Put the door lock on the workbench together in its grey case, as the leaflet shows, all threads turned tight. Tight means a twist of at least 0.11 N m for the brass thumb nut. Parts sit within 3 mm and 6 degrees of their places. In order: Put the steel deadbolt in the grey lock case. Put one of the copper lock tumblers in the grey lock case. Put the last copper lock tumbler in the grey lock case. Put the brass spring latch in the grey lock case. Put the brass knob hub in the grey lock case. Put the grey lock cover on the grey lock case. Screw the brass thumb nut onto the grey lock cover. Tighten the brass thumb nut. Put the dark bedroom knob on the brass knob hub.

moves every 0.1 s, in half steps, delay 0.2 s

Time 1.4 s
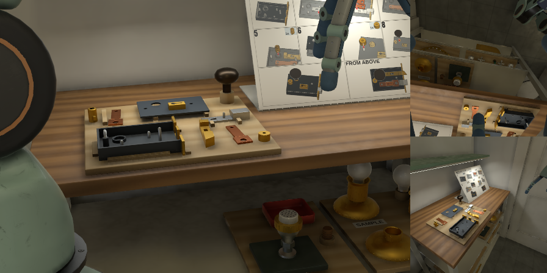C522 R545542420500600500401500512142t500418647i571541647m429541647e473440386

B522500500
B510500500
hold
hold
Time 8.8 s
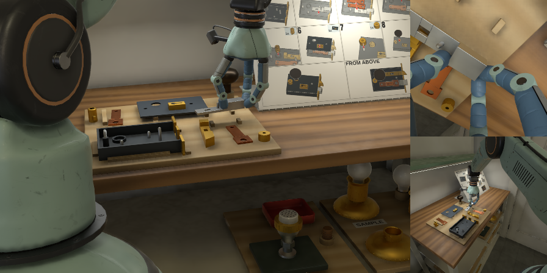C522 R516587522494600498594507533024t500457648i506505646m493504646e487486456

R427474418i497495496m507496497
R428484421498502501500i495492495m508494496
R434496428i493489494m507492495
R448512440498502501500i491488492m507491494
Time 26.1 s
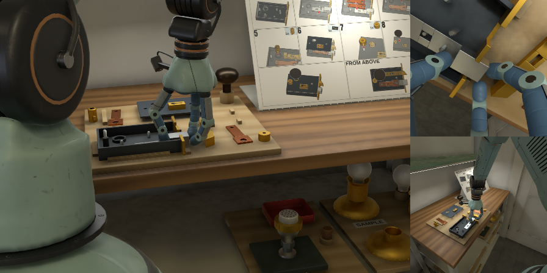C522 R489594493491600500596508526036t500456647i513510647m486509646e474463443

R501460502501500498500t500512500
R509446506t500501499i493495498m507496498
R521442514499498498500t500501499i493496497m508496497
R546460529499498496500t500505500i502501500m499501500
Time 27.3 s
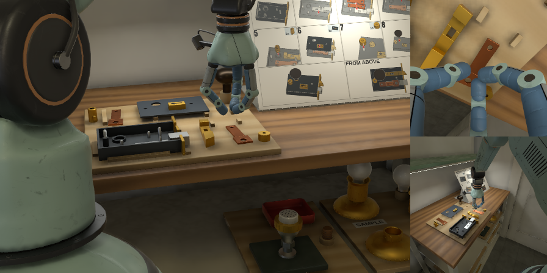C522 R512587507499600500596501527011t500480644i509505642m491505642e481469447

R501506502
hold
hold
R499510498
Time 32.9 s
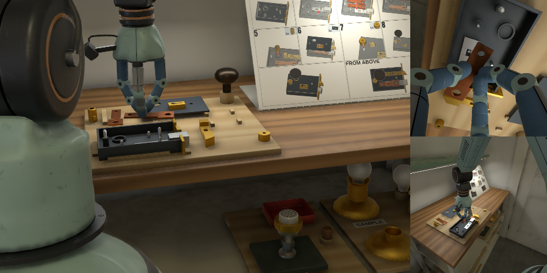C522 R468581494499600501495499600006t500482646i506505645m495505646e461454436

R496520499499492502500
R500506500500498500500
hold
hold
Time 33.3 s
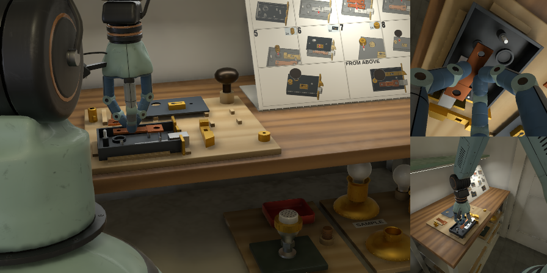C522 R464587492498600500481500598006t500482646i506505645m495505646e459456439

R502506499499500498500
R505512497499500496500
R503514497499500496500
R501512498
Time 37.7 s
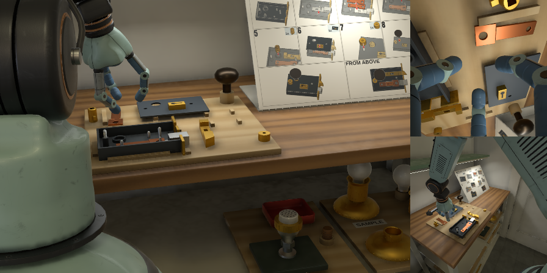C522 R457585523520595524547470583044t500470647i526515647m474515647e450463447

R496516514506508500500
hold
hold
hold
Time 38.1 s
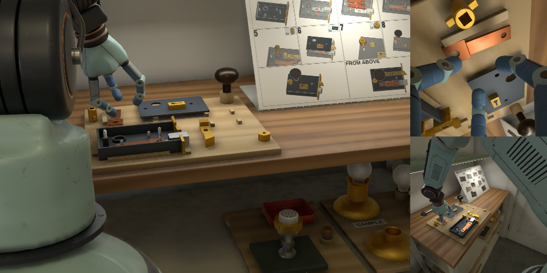C522 R455589530523593529558463573044t500470647i526515647m474515647e448469452

hold
R501508498
R501516498
R500518500
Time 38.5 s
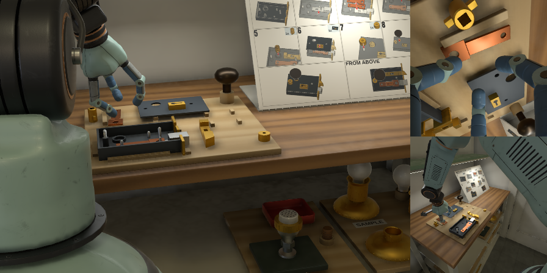C522 R455589530524593529558463572044t500470647i526515647m474515647e448469452

R500514500
hold
hold
R500502500
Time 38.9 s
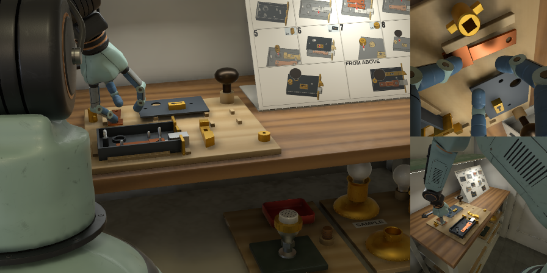C522 R455593530524593529558463572043t500471647i526515647m474515647e448470453

hold
hold
R506500493t500498500
R512500487
R517500482
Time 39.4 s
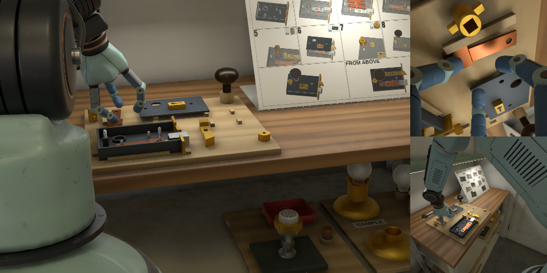C522 R455593529524593529558463573043t500471646i526515647m474515647e448471453

R520500480
R522500479
R523500477
R520500479
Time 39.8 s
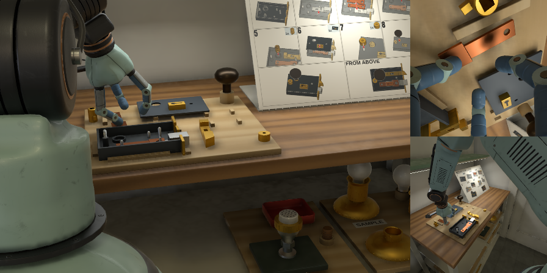C522 R459593526524593529558462572044t500470646i526515647m474515647e449469452

R520500480
R518500480t500501500
R514500485
R506500491
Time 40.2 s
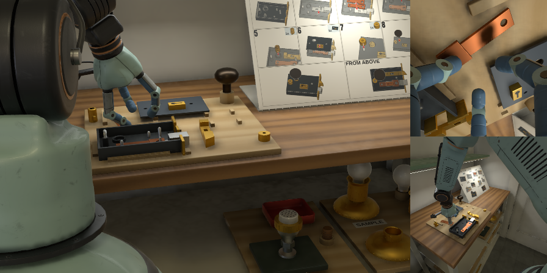C522 R464593521524593529558462572044t500470646i526515647m474515647e452466450

hold
R500500500
hold
R500498500499500502500t500504500i495497500m505497500
R499480504496506507500
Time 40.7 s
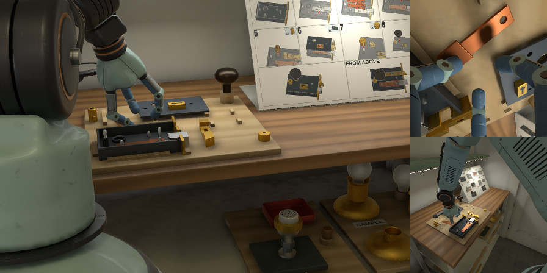C522 R465593519524593529558462572044t500471646i526515647m474515647e453465449

R495464511492518512500t500504500
R482474520483534524500t500500501i499499499m501499499
R469494529474548534500t500506498i491495496m508495496
R467510530472548534500t500501500i499499500m501499500
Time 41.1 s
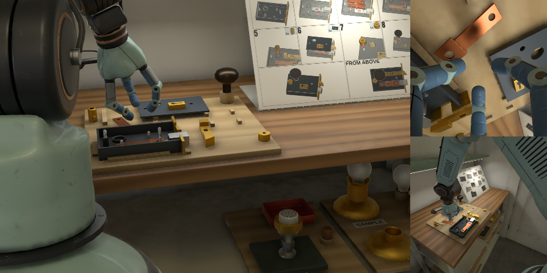C522 R464588521519595523567470568034t500475646i522512647m478512647e453464448

R473520524476538527500t500509497i489494496m511494496
R484518512485524517500t500516493i481489490m519489490
R493508504t500504499i495497499m505498499
R498502499499502502500t500494503i509505504m492505504
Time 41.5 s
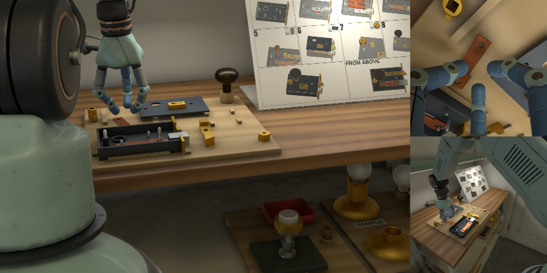C522 R457591525502600501588498547020t500480645i515508644m485508644e455473455

Rt500489505
hold
hold
hold
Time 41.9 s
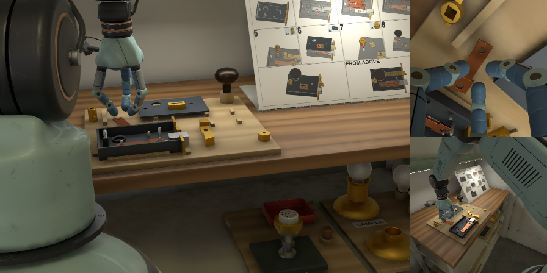C522 R456591525500600500589500545025t500478646i518510646m483510646e456475457

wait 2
R500508500
R499516498
R499520498
R498518499
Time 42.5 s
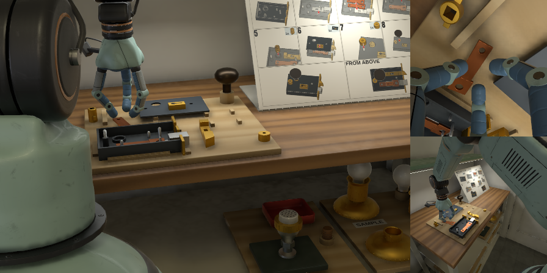C522 R456592525500600500589500545029t500477646i520511646m481511646e456476457

R500514500
R500510500
R500506500
hold
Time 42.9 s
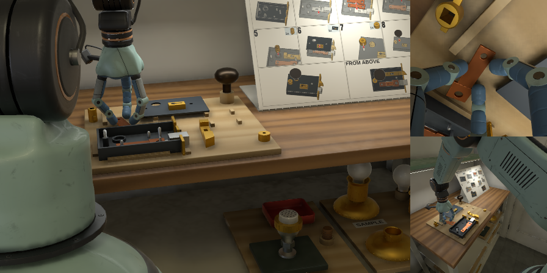C522 R456596525500600500589500545029t500477646i520511646m481511646e456478458

hold
Rt500504500i496498500m504498500
hold
Rt500505500
Rt500499500i496498500m504498500
Rt500499500i496497500m504497500
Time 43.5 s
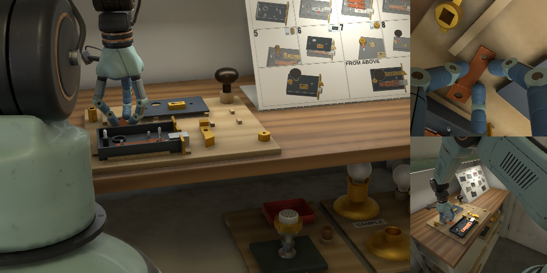C522 R456596525500600500589500545024t500480647i517510646m483510646e455478459

Ri496497500
Ri496497500m504497500
Ri496497500m504497500
Ri495497500m504497500
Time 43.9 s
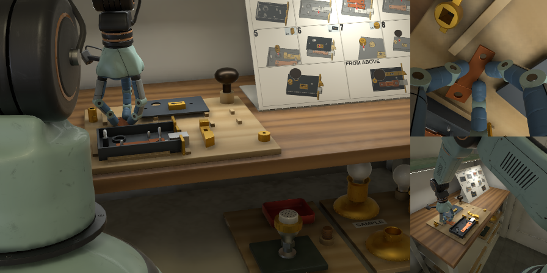C522 R456596525500600500589500545020t500479647i514508647m486508647e456478459

Ri495497500m505497500
Ri495497500m505497500
Ri495496499m505496499
Ri495496499m505496499
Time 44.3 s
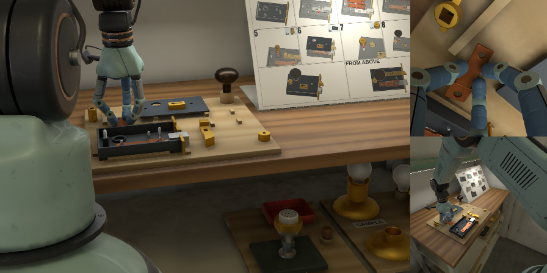C522 R456596525500600500589500545015t500478647i510506647m490507647e456478458

Rt500507498i493495496m507495496
Rt500510496i491494494m509494494
Rt500510496i490494493m510494493
Rt500508497i490494493m510493493
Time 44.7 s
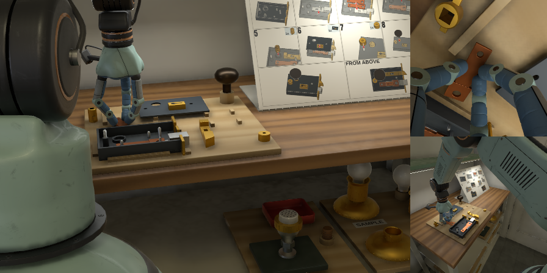C522 R456596525500600500589500545010t500478647i507504647m493505647e456478458

Rt500509497i489493493m511493493
Rt500510496i488492492m512492492
Ri487491491m513491491
Rt500511495i486491490m514491490
Rt500512495i485490489m515490489
Rt500513494i484490488m516489488
Rt500514494i483489488m517489488
Rt500515493i482488487m518488487
Ri481488486m518488486
Rt500516492i480487485m519487485
Rt500517492i479487484m520487484
Rt500518491i478486483m521486483
Ri477486482m522486482
Rt500519490i477485481m523485481
R500498500t500520490i476485480m524485480
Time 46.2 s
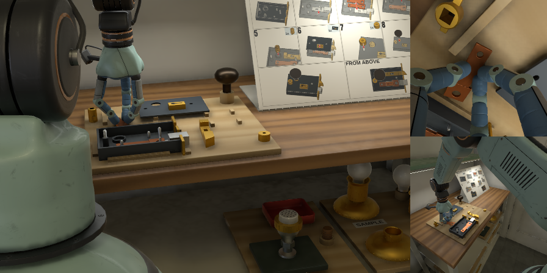C522 R456596525500600500589500545006t500481646i505504646m495505646e456478458

R500484500t500521489i475484479m524484479
R501464496500490500500t500522488i474484478m525484478
R503448488500474500500i474483477m526484477
R508442471500456500500
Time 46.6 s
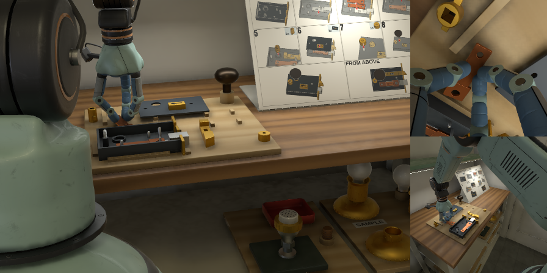C522 R456592525500600500588500548005t500481646i505504646m495504646e456475457

R512440449500436500500
R517446430498420499500t500523488
R519458414498410499500
R521478408498410501500
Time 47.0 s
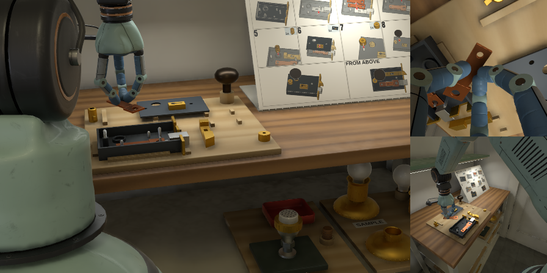C522 R458581517500600500565500576005t500481646i505504646m495504646e456467450

R520496412498418501500
R517516428498432501500
R512532447498446501500
R507540467498462499500
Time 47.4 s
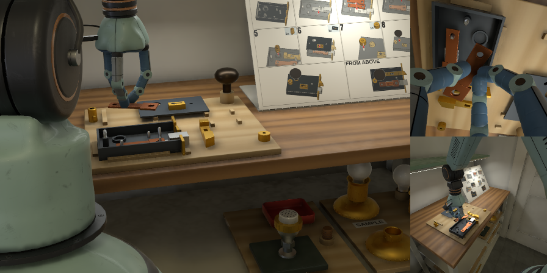C522 R462578498499600500507500600005t500481646i505504646m495504646e458455438

R503538482498476499500
R502528494500488500500
R500514500500496500500
hold
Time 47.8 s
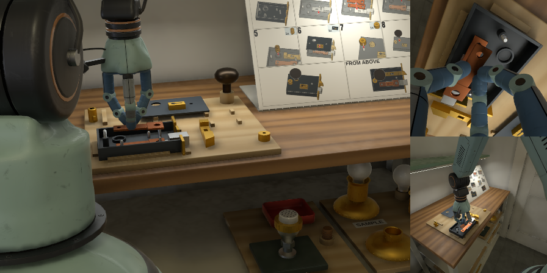C522 R464586492499600499482501598005t500481646i505504646m495504646e459455438

hold
hold
R502506501499500498500
R502512501499500496500
R502514501
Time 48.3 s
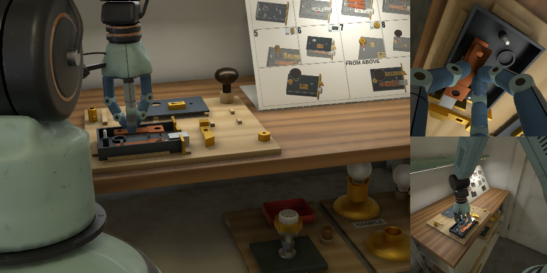C522 R464587492499600499481501598005t500481646i505504646m495504646e459456439

R500512500499500498500
R500508500
R500506500
R501506498
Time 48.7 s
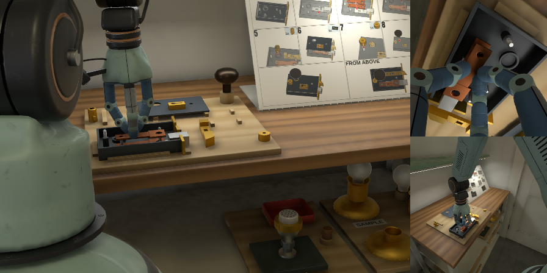C522 R464590492502600498481502598005t500481646i505504646m495504646e459458441

R501506498
hold
hold
hold
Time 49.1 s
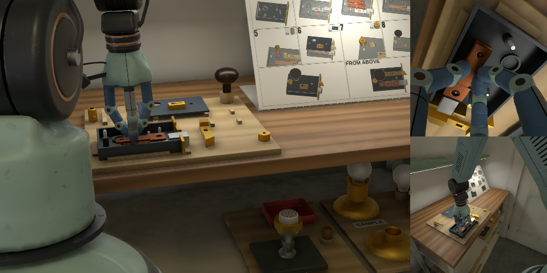C522 R464591492502600498481503598005t500481646i505504646m495504646e459458442

R500504500
R499506502
R499506502
R500504500
hold
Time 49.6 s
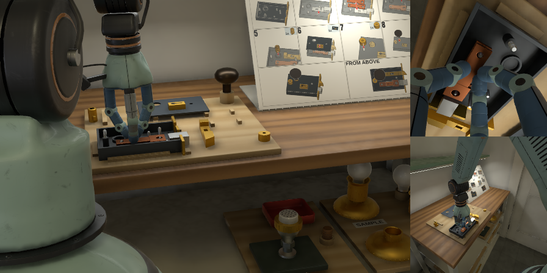C522 R464592492502600498481503598005t500481646i505504646m495504646e459459443

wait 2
R500500500t500521489i477485480m523485480
Rt500511495i491493491m509493491
Rt500501499i508503499m492503499
Rt500497501i514507501m486507501
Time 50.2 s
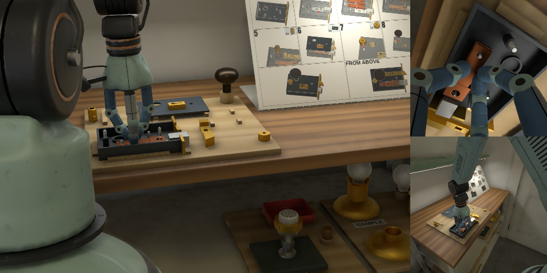C522 R464592492502600498481503598006t500481646i505504646m495504646e459459443

Rt500496501
Ri510505502
Rt500496501
Ri502501500
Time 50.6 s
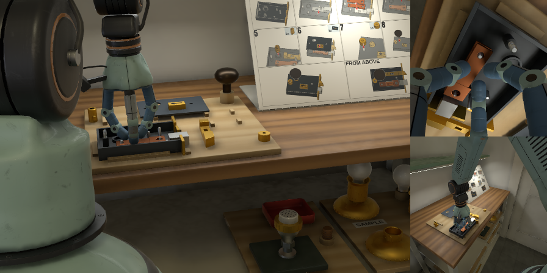C522 R464592492502600498481503598021t500480646i515509646m485509646e459459443

Rt500498500
hold
Rt500501500
hold
Rt500502500
R502490501502506501500t500496500i504502500m496502500
R504470499502518501500t500495499
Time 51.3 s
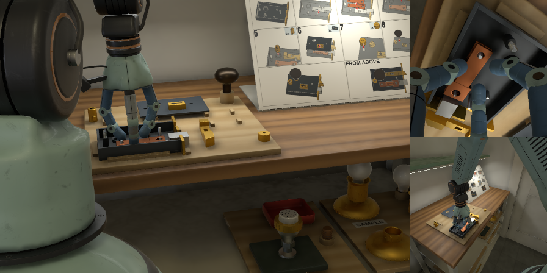C522 R464592492502600498481503598029t500477647i520511647m481511647e459459443

R513462499502542501500m496502500
R527468499504574501500t500499500
R537478500504596501500
R539488500503602503500
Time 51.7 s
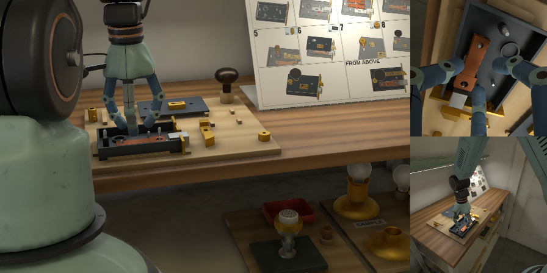C522 R466586492501600499504501600038t500472646i523513647m477513647e459456439

R535494499505600503500
R533496499505602503500
R533496499503602505500
R533498499502600507500
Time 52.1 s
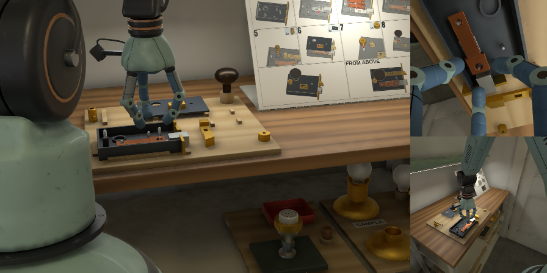C522 R474584492499600502572499569038t500473647i524513647m477514647e463455437

R533500499502600507500
R533502499502602507500
R532502498500602508500
R532504498500602508500
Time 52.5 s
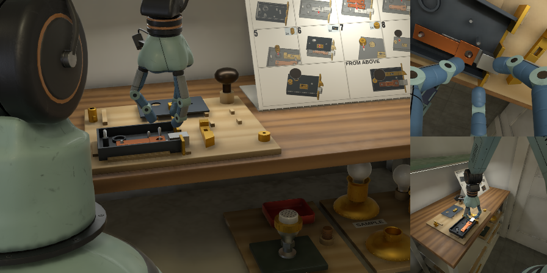C522 R482583492497600506600504492038t500473647i524513647m477514647e468454435

R533504499500600508500
R533506499499600510500
R535508499499600512500
R540510498499600512500
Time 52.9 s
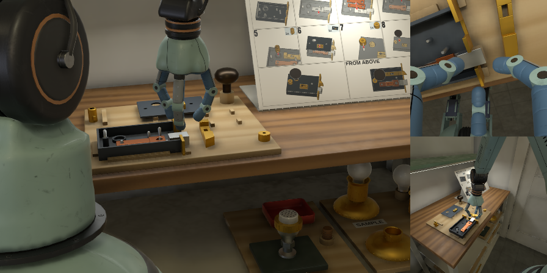C522 R489584492495600508573509432038t500473647i524513647m477514647e470455435

R535516499499592510500
R529522500497576510500
R519520499498550506500
R508510500499522502500
